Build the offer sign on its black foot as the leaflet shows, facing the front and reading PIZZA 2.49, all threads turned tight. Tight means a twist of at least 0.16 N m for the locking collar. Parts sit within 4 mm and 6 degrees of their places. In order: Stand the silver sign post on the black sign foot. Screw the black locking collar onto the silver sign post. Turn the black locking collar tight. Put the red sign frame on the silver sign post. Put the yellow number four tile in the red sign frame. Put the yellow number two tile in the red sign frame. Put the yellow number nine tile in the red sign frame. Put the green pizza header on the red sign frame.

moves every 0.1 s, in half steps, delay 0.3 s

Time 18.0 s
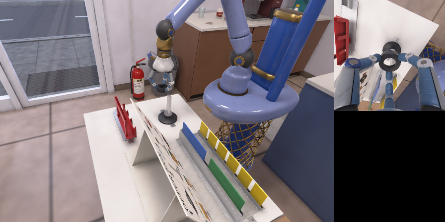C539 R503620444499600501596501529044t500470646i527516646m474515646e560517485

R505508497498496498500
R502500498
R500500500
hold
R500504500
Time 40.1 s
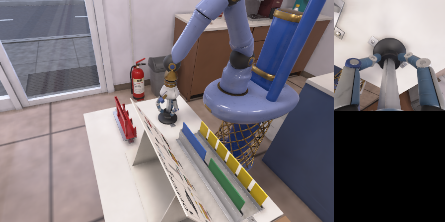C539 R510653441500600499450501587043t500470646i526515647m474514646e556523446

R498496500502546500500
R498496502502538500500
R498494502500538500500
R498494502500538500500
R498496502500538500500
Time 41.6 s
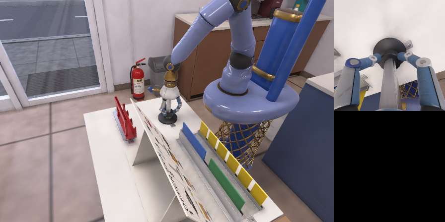C539 R510653440500600500556500583044t500470646i528513647m476516646e560525436

hold
Ri479495492m513487493
Rt500513496i481493493m513489494
Rt500506498i490498497m506494497
Rt500499500i500499500m500501500
Ri501500500m499501500
Rt500498500i501501500m499501500
R500500500500502500500t500498500i502502500m499501500
Rt500497500i503502500m498501500
R502488500500500500500t500495500i503503500m495502500
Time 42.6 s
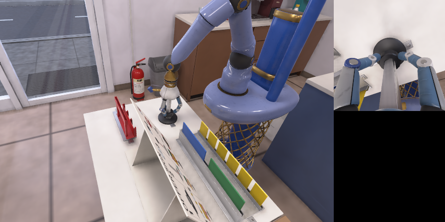C539 R510653440500600500555500583047t500469647i529514647m474518646e560525436

R500472500500496500500t500496500i502503500m495501500
R500460500500482500500m496500500
R500456500500462500500
R500450500500444498500i500501500
R500442500500430498500
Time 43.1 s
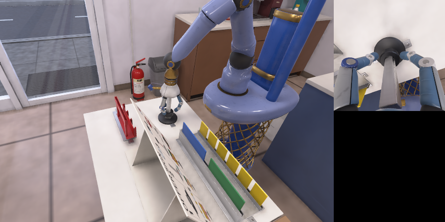C539 R510649440500600500554501584057t500463647i533517647m469519647e561524436

R500438500500422500500
R500434500500420500500
R494432497500420500500
R487432493500420498500
R463442481500420498500
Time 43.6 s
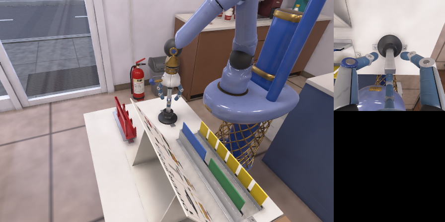C539 R510635440499600499499501600058t500463647i532518647m468519647e569517446

R431460465500420498500
R409476452500420498500
R400484446500420500500
R400486446498420502500
R400486446498420502500
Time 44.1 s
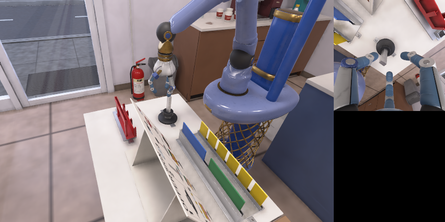C539 R500620435500600500433500574058t500463647i532519647m468519647e570515451

R400486446500420500500
R400486446500420502500
R404490447498422502500
R411496453498426502500
R430512462498440502500
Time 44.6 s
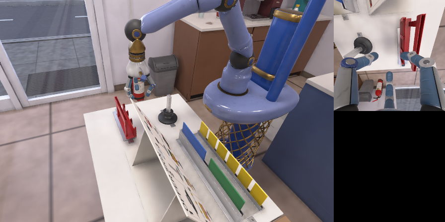C539 R475616421501600501401501510058t500463647i532519647m468519647e551527443

R458528476498460502500
R482528488498480502500
R493516497500492502500
R498504500
hold
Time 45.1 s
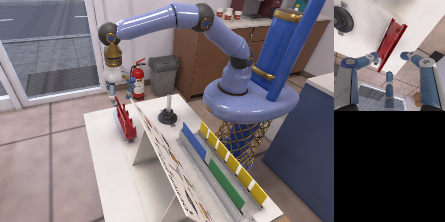C539 R458618412501600500409501459058t500463647i532519647m468519647e533545440

hold
hold
R502516498t500503500i496498500m503498500
R504530499t500505500i495497500m504497500
R504538499t500505500m504497500
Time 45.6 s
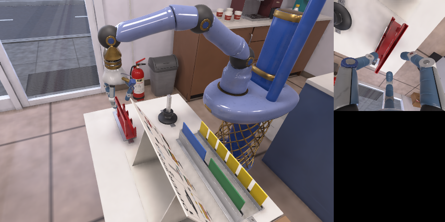C539 R457619412500600500409500457058t500463647i532519647m468519647e533546440

R502538500t500505500i495497500m504497500
R500538500t500505500i495497500m504498500
R500536500t500505500i495497500m504498500
R500522500t500505500i495497500m504498500
Rt500505500i495497500m504498500
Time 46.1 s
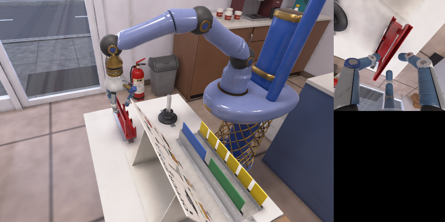C539 R458627412500600500409500458046t500469647i527515647m473515647e532547439

Rt500505500i495497500m504498500
Rt500505500i495497500m504498500
Rt500505500i495497500m504498500
Rt500505500i495497500m504498500
Rt500505500i495497500m504497500
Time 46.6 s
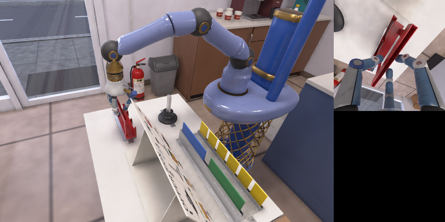C539 R458631412500600500409500458031t500477647i520511647m478512647e532548439

Rt500505500i495497499m504497500
Rt500505500i494497499m504497500
Rt500500499i499499499m505498500
Rt500499500m505498500
Rm505497499
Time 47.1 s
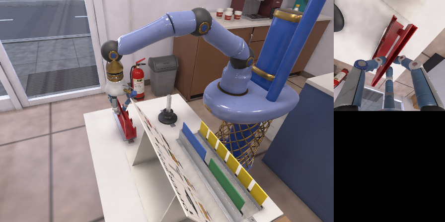C539 R458631412500600500409500458018t500483647i514508647m484509647e532548439

Rm505497500
Rm505497500
Rm505497499
Rt500501499m506496499
Rt500502499m504496499
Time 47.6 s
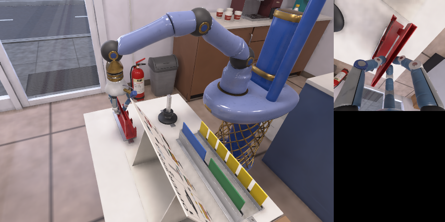C539 R458631412500600500409500458015t500482647i513508646m489507647e532548439

Rt500508497i493496497m508494495
Rt500514494i486492492m514490490
Rt500517491i482490488m518488485
R500496500i486491491m516487487
R500478500t500517492i488491492
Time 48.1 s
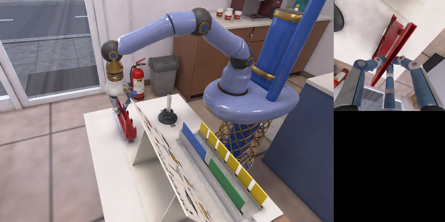C539 R458631412500600500409500458009t500483647i511506646m494506647e532548439

R500458500t500516492
R500450500
R502446500
R509440506500500498500m514486488
R522432512i486491491m513486489
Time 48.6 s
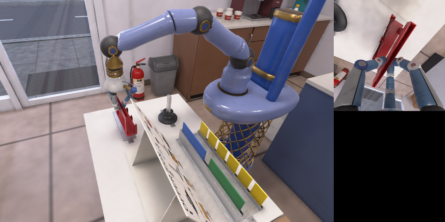C539 R458626412500600500409500458005t500484646i508505644m496506645e532547439

R546428527501500496500
R570426540
R588432551503500494500e578418529
R597444557503500494500e585424532
R601452560503500493500e588430541
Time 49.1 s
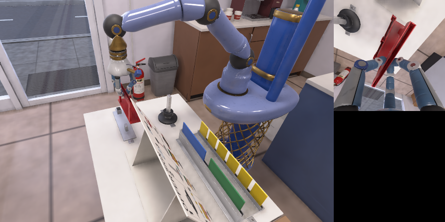C539 R464609415501600500409501458005t500484646i507505644m496505645e538538442

R603456560
R597462557503500494500
R586470551503500494500
R564490539
R540508524503500494500
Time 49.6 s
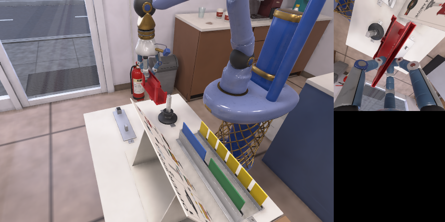C539 R489596430503600502410504457005t500484646i507505644m496505645e560518453

R520512512
hold
hold
Rt500517491m512486489
R500500500
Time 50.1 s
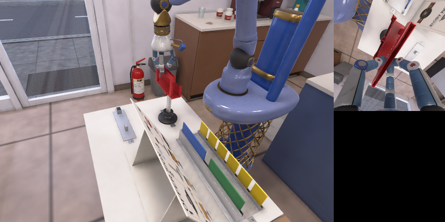C539 R502595437506600503410507458005t500484646i507505644m496505645e573512460

R504502501500502500500
R507504503
R509504504500502500500
R511504504500502500500
R511504504
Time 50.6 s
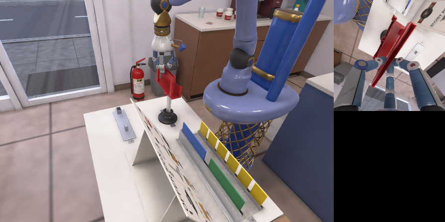C539 R502596437507600503409507458005t500484646i507505644m495505646e572512460

R509504506498502500500
R506506503
R504508503500502500500
R502510500m512485490
R502512500
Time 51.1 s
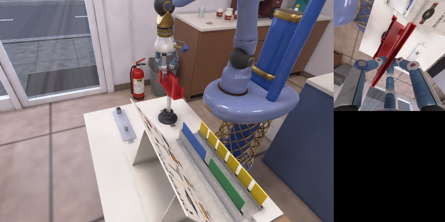C539 R505597438506600502409507460005t500484646i507505644m495505646e575511461

R500512500
R500510500
R500510500t500516492m517488487
R500510500
R500510500
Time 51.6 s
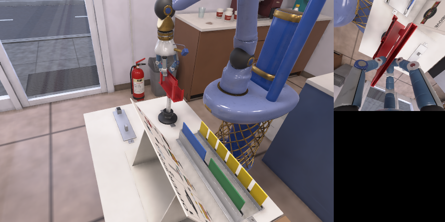C539 R505600438506600503409507460005t500484646i507505644m495505646e574512461

R500510500
R500510500
R500510500
R500510500
R500510500
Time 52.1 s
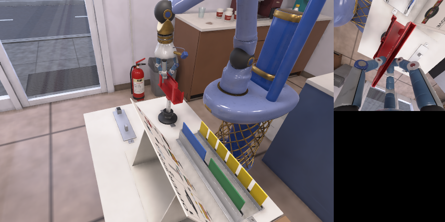C539 R505603438506600503409507460005t500484647i507505644m496505646e573512461

R500512500
R500510500
R502506500
Rm515487488
hold
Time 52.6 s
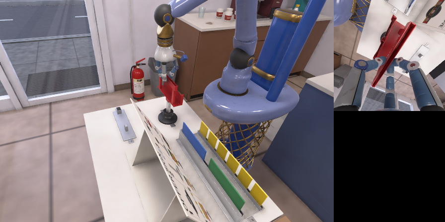C539 R505606438506600503409507460005t500484647i507505644m496505646e572512460

hold
Rt500508497i493495496m508493495
Rt500501500i499500500m501500500
Rt500499500i501500500m499500500
Rt500499500i501501500m499501500
Rt500498499i502501499m498501499
R500498500t500498499i502501499m498501499
R500480502t500491499i509504501m487506500
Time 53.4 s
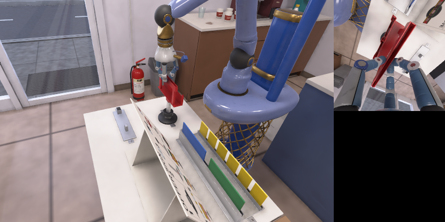C539 R505606438506600503409507460008t500482647i508506645m495506646e572512460

R500458500t500491500i511505502m484507501
R507446493500500502500t500494500i510505502m487505501
R520446481t500500501
R548462460500498502500t500503500i503502501
R573484438t500502500
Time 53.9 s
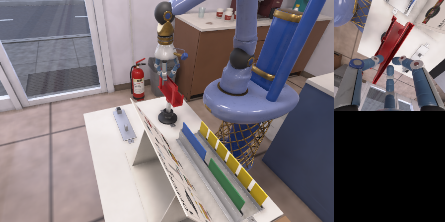C539 R505603439506600503408507460025t500474646i515509645m486511646e574512461

R589510425500498502500
R592530422i501500500
R592542422498500502500
R592546424498500502500
R591550426498498502500
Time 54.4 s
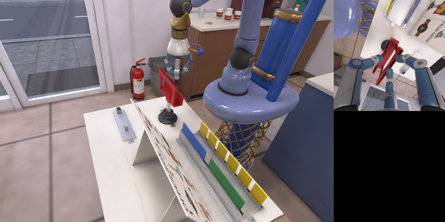C539 R519596427504600502409505459033t500475647i521513646m479513646e583509465

R589556425498498502500
R585566429496498501500
R577576435496498501500
R561586448
R544588463498500502500
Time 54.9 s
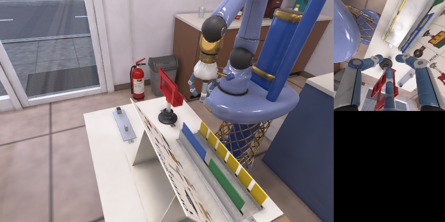C539 R543608407502600502409502458034t500475647i522513646m479513646e587509462

R524576480
R512558492
R504534499
hold
hold
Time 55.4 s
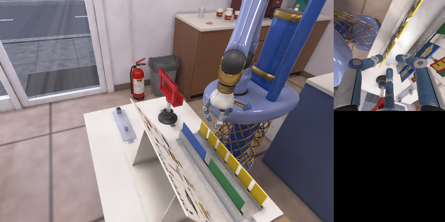C539 R557629395500600501409500458034t500475647i522513646m479513646e582512449

hold
R497514495t500503500i498499500m502498500
R496528491500498500500t500505500i496498500m504497500
R496536491t500505500
R499534494t500505500i496498500m504497500
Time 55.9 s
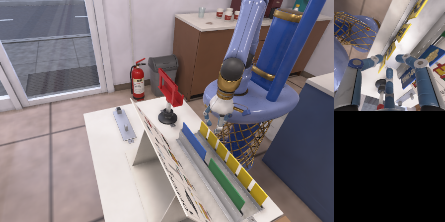C539 R558633394500600500409500458034t500475647i522513646m479513646e581513447

R500534498t500505500i496498500m504498500
R500532500t500505500i496498500m504498500
R500520500t500505500i496497500m504498500
Rt500505500i496497500m504497500
R500500500t500505500i496497500m504497500
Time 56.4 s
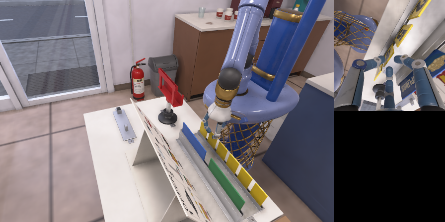C539 R557642393500600501410500457022t500482647i517510646m483509647e577517440

Rt500505500i496498500m504497500
Rt500505500i496498500m505497500
Rt500500499i495497500m501500500
Rt500499499m500500499
Ri495496499
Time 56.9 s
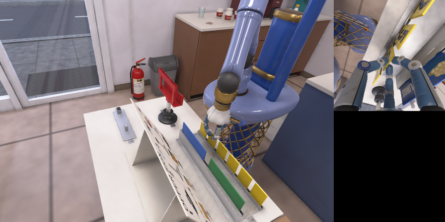C539 R557645392500600500410500457009t500489647i512507647m489506647e576518438

Rt500503499i498498498m503498498
Rt500507497i495496496m507495497
R500496500t500510495i492494494m511493494
R500476500t500510495i491493494m510493494
R500454500m508494495
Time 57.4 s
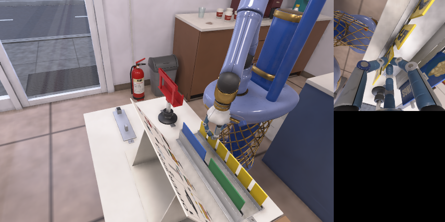C539 R557645392500600500410500457006t500487647i507505647m490506646e576518438

R500436502
R500424500
R498402500t500509496i491493494m509494495
R498380500
R498366500
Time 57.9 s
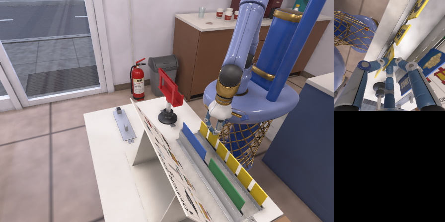C539 R557636393500600500410500457002t500489646i506505646m494505645e579515444

R500362498
R500362498502502498500
R498360500503502496500
R498360500
R496360501
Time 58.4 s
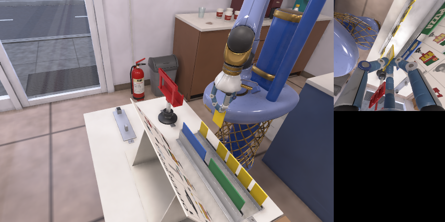C539 R557605393500600500410500457001t500489646i506505646m494505645e589509460

R485366513
R467378532502500498500
R441408562
R421438585502500498500
R410466599
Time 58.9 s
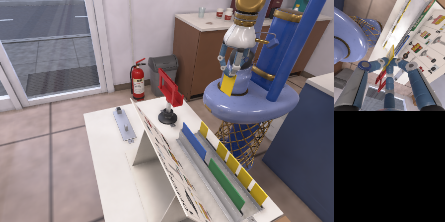C539 R556569394501600500410501457001t500489646i506505646m494505645e592508467

R405484604502500498500
R405500606
R405512606502500498500
R407532603
R415554594
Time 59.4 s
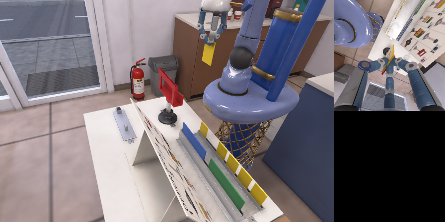C539 R537554415502600500410502457001t500489646i506505646m494505645e592508471

R436588569502502500500
R461616546
R482628521502500500500
R495622507
R500598502
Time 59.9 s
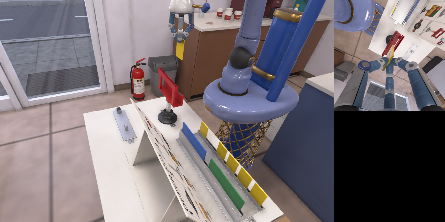C539 R515565439504600501410504457001t500489646i506505646m494505645e588508470

R500572502
R500538502
Ri491494494m508493494
hold
R500500500
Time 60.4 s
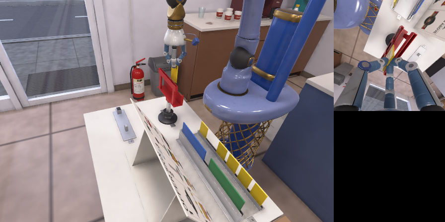C539 R513594442504600502410505457001t500489646i506505646m494505645e584509468

hold
R500504500502502498500
R502508500504502499500
R502512498504502499500
R502512498
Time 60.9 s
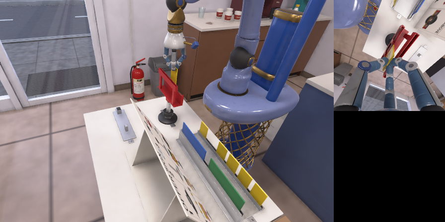C539 R513594442504600501410504457001t500489646i506505646m494505645e584509468

R500512500502500500500
R500510500
R500510500
R500510500
R500512500498500502500
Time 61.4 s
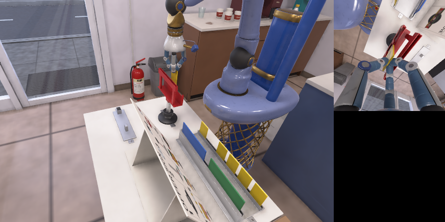C539 R513597442505600504409506459001t500489646i506505646m494505645e583509467

R502512500497500504500
R502510502496500509500
R502510500496500511500
R502510500494500511500t500510495m507493495
R502512500494500511500
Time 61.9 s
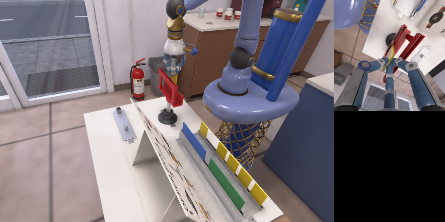C539 R513600442503600503409505459001t500489646i506505646m494505645e583509467

R502512502493500513500
R502510500493500513500
R502510500496500511500
R502512500496500511500t500509496m508494495
R502512500494500511500
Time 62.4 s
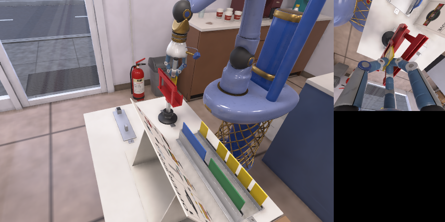C539 R513603442493600499409493459001t500489646i506505646m494505645e587508470

R502510500494500509500
R500510500
R500512500
R500512502
R500512502
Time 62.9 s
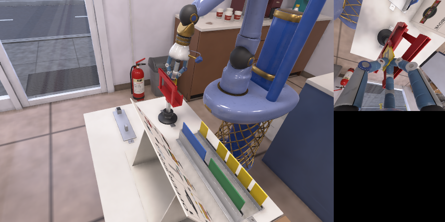C539 R514606442484598494410483459001t500490646i506505646m494505645e591508473

R500512500
R500510500
R500506500
R500500500
hold
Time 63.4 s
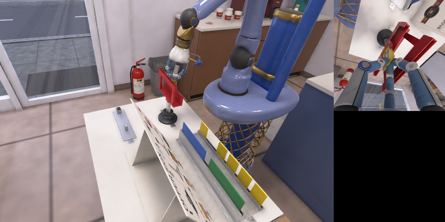C539 R514609442483598494410482459001t500490646i506505646m494505645e590508472

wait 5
Rt500504497i496496496m503496496
Rt500494499i506502499m493502499
Rt500486500i514506501m486506501
Rt500486501i516507502m484507502
R500496500t500489501
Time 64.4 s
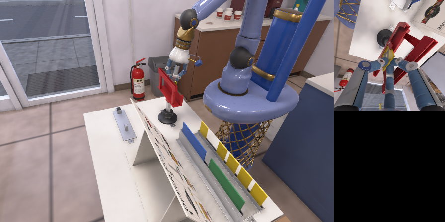C539 R514610442483598494410482459002t500490646i506505646m494505645e590508472

R502482500t500496501i506503501m495503501
R504466501t500499500
R507452497
R512450488
R533466457503500496500
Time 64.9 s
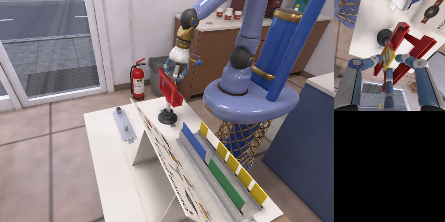C539 R514608442483598494410482459034t500474647i522512647m478512647e591508473

R555490427503500494500
R569516403503500493500
R575534394501498492500
R579544393501498492500
R580546391501500494500
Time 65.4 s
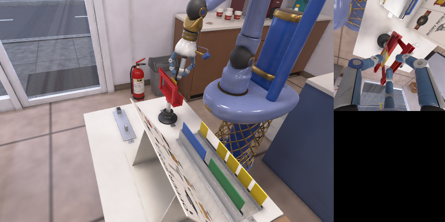C539 R521599434484599495410484459034t500475647i522512647m478513647e596508475

R580548391501500494500
R580548391500498492500
R580546391500498492500
R582546391500500492500
R582546389501500492500
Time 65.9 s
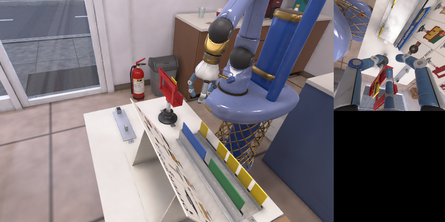C539 R541610406490599498410490458034t500475647i522512647m478513647e589509465

R580548391501498492500
R575548396500498492500
R566550409499500494500
R546552438499500496500
R525552466
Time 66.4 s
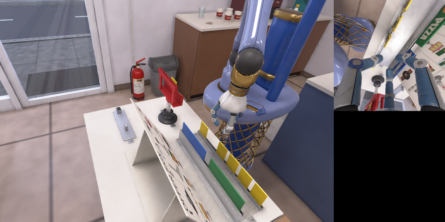C539 R562621378496600500409497458034t500475647i522512647m478513647e581514444

R509534487
hold
hold
hold
R496514499t500505500i495497500m504497500
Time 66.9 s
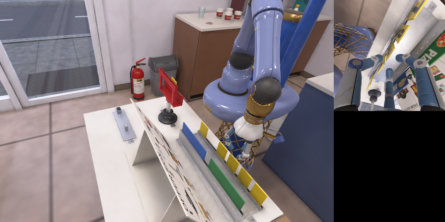C539 R572633363499600501409500457034t500475647i522512647m478513647e579522428

R494528497
R494536497500498498500t500505500i494497500m505497500
R496534499t500505500i494497499m505498500
R498534502t500505500i494497499m505498500
R500532500t500505500i495497500m505497500
